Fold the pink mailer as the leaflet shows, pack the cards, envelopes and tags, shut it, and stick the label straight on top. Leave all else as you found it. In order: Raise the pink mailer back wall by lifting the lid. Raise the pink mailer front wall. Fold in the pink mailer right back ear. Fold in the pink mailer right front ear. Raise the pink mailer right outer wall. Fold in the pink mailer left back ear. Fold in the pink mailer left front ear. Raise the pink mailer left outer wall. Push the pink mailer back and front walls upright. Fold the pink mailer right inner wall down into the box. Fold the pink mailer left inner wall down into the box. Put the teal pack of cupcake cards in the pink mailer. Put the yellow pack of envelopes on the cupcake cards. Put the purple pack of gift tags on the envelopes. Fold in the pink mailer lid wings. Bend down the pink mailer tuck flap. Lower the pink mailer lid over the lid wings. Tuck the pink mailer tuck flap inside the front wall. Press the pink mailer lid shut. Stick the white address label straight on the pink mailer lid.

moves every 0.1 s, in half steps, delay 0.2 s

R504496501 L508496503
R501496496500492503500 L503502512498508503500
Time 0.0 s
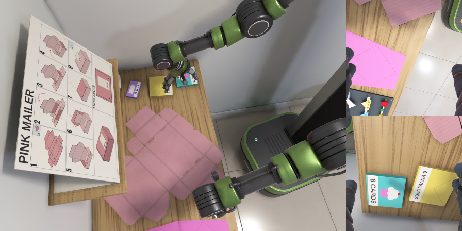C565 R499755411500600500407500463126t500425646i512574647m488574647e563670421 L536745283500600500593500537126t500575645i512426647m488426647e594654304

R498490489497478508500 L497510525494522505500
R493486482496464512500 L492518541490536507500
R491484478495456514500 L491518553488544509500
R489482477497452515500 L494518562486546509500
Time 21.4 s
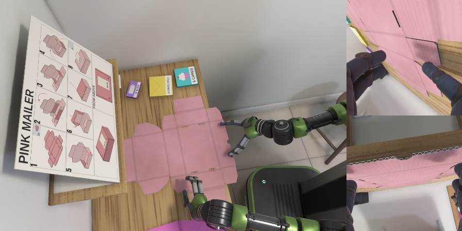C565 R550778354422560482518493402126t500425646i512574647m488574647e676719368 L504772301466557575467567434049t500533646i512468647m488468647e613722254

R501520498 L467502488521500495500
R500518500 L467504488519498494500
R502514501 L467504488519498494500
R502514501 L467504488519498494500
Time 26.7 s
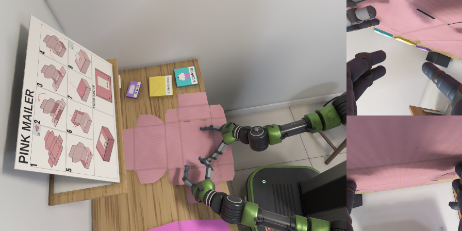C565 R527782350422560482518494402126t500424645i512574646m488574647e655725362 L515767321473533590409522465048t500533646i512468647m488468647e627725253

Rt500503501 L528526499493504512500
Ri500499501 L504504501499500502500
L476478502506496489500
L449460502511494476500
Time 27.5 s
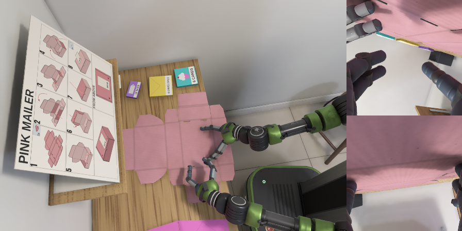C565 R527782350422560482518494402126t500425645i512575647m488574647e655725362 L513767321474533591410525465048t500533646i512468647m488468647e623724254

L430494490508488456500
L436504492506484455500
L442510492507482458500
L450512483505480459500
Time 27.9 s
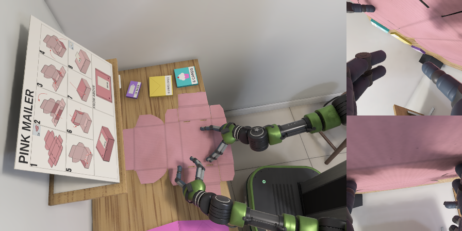C565 R527782350422560483517494402126t500425646i512575646m488574647e655725362 L502764320477534591420547462048t500533646i512468647m488468647e610721256

Rt500503501i500497501 L462512467505480464500
L481500441502484474500
L499488417
L512478400500496493500
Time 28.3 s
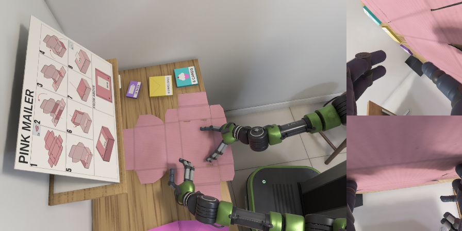C565 R527782350422560483517494402126t500425646i512575646m488574647e655725362 L495766317475536590436564457048t500533646i512468647m488468647e602717257

Ri500497502 L519474397
L517478420
Ri500497502
hold
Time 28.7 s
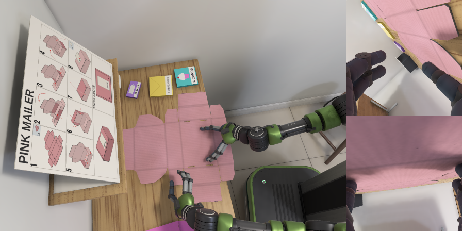C565 R527782350422560483517494402126t500425646i512575646m488574647e655725362 L496764303474537589441567455048t500533646i512468647m488468647e606719252

Ri500497501 L502498494
hold
Ri500496501
R503508502 L499500502
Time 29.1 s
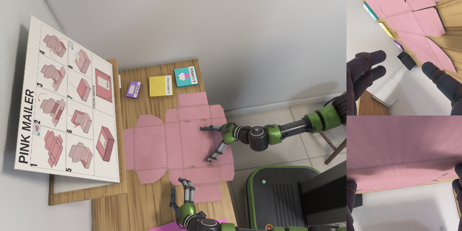C565 R527782350422560483518494402126t500425646i512574647m488574647e655725362 L497762299475537589441567455048t500533646i512468647m488468647e607720251

R506500509498504499500 L491510508502496491500
R511490518498510499500t500504501 L481524516504492481500
R523482527498514499500 L471536523504488471500
R535474531498516499500t500501500 L467542525505488466500
R560476527t500498499i500501500 L465542527505488464500
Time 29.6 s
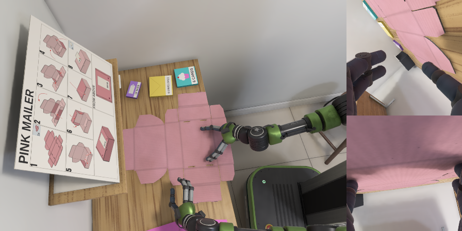C565 R528782351422560484515494401126t500428647i512572647m488574647e656725362 L495765300475537589445570455048t500533646i512468647m488468647e603718252

R587484520t500497499i500503499 L467542525506488465500
R610492516500504500500t500497499 L476532519503490472500
R616496514
R590498509
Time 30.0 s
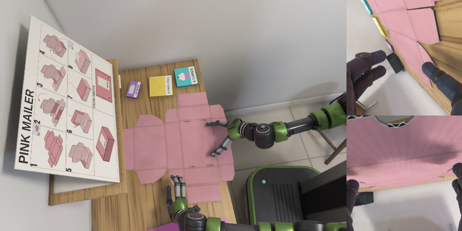C565 R537779355421560489509493401126t500426646i512573647m488574647e666723365 L489771304476539589462580454048t500533646i512468647m488468647e591712254

R555498506
hold
hold
hold
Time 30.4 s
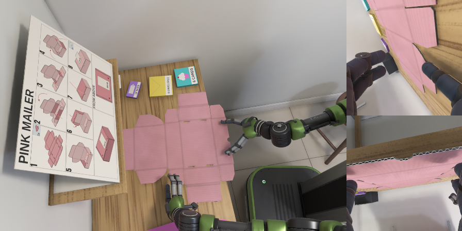C565 R550778356421560489508494401126t500425646i512574647m488574647e675720369 L488773305476541588467582453048t500533646i512468647m488468647e589710254

hold
hold
R500498493500498500500 L502498491500498500500 B500500497
R496500485500496500500 L503498480500496500500 B500499493
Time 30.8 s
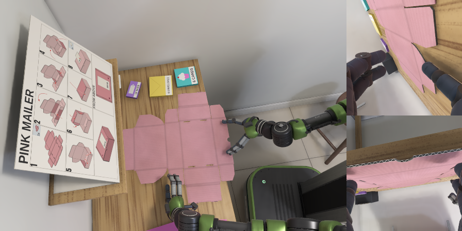C565 R550779356421560489508494401126t500425646i512574647m488574647e675719369 L488773305477541588467582453048t500533646i512468647m488468647e589710255

R492500474500494500500 L502498464500494500500 B500499488
R487500468500492500500 L501498451500492500500 B500499484
R486500462499492502500 L503498442500492500500 B499499482
R484498461499490502500 L502498440502490501500 B499498482
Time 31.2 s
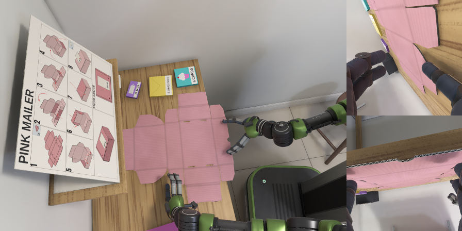C565 R551779357421561490508494401126t500425646i512574647m488574647e676720370 L488773306477541588467582453048t500533646i512468647m488468647e589711255

R486498465 L503498445 B499498485
R489498472500494500500 L504498458500494500500 B500499489
R493500482500496500500 L502500474500496500500
hold
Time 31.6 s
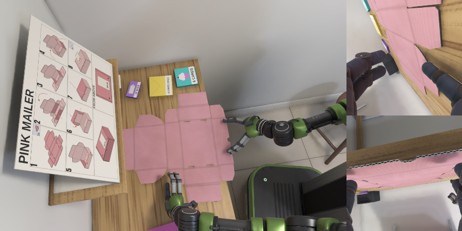C565 R551779358421560490508493401126t500425646i512574647m488574647e676721371 L488773307477540589467582454048t500533646i512468647m488468647e590713256

R499498494 L500500493
hold
hold
hold
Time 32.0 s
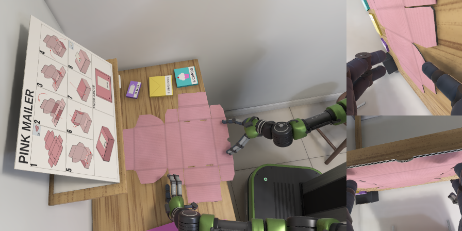C565 R550779356421560489508493401126t500425646i512574647m488574647e675721371 L488773305476540588467582454048t500533646i512468647m488468647e590713256

hold
R501510498 L498502509
R501520498 L495504516
R501524498 L493506522
